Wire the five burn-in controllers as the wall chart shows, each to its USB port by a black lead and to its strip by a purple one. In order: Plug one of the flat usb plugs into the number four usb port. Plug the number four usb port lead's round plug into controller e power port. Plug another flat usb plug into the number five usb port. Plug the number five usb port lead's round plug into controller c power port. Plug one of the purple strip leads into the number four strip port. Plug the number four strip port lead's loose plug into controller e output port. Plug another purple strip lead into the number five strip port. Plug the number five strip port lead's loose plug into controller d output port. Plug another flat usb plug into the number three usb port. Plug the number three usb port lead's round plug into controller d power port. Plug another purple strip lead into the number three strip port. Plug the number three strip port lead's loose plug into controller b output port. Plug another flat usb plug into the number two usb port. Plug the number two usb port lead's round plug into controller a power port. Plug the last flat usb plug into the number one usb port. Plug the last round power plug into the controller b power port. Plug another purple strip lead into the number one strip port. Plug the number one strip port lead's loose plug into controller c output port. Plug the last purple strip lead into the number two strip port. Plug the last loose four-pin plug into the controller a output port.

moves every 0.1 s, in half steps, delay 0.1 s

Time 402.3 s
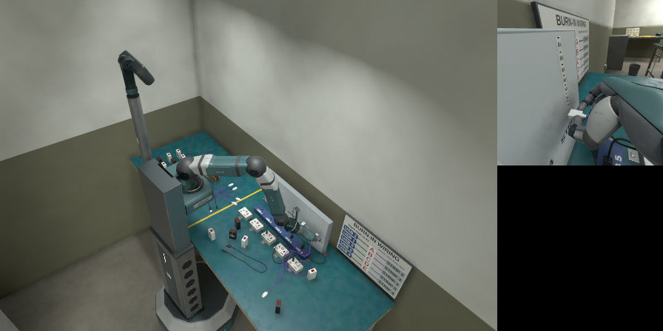C540 R595876546558572539560495420004t518533607i518558610m506545563e512761554

R514500512500498500500
R516500513
R514500511
hold
R509500506
R506500501
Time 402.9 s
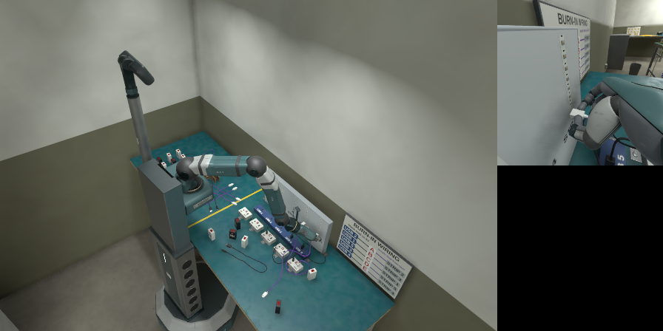C540 R596876546557572539560496420004t517534607i518559611m506545563e512761554

R502500500
R502500498500500500500
hold
R502500500
hold
R502500500
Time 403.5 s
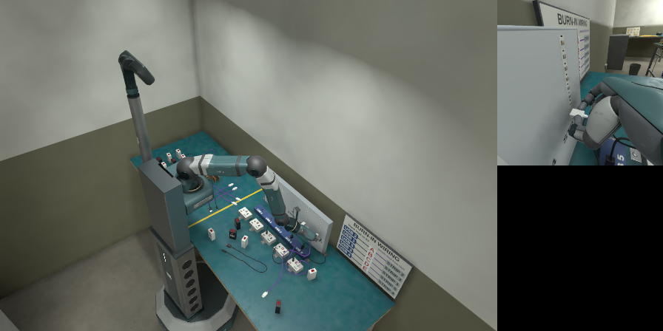C540 R595876546558572539560495420004t517534607i518559611m506545563e512761554

Rt503520488i506473481
Rt501507496i502490495
Rt500499500i500501500
Rt500497500i500503500
Rt500494501i499506500
Rt499488499i498514497m500499505
Rt499489500i498510497m500498507
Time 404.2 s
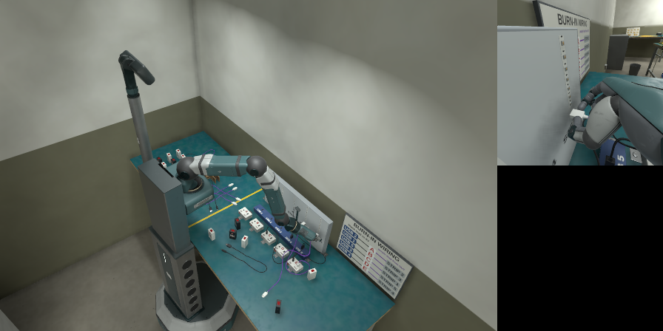C540 R596876546558572539560495420010t517529607i518563611m506545563e512761554

Rt500496499i500505498m500498508
Rt500501500m500500506
Ri500499499m500501504
R498498500t500502500
R494492497500500500500m500500502
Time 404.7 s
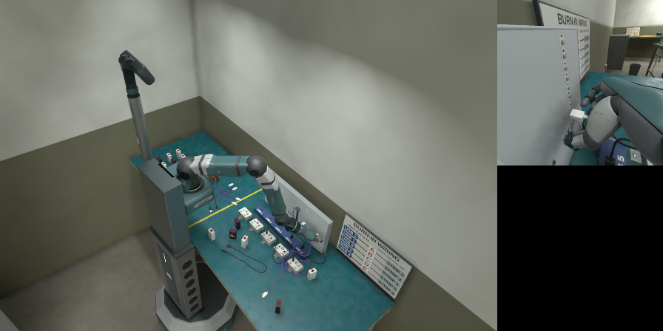C540 R596876546557572539560495420019t517523607i517571608m506543573e512761554

R489486492500502500500i500499500
R484480489
R482476489500502500500
R482478489500502500500
R486480489500502500500
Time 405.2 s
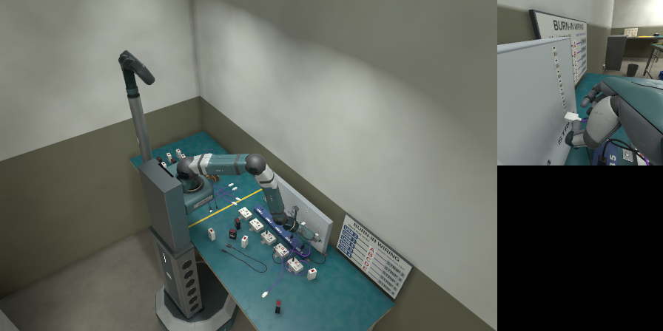C540 R593872544558572538559495419018t517524607i517570608m506543574e511757553

R493478495
R498470500
R497452504500498502500
R494434509497496504500
R488424522493492505500
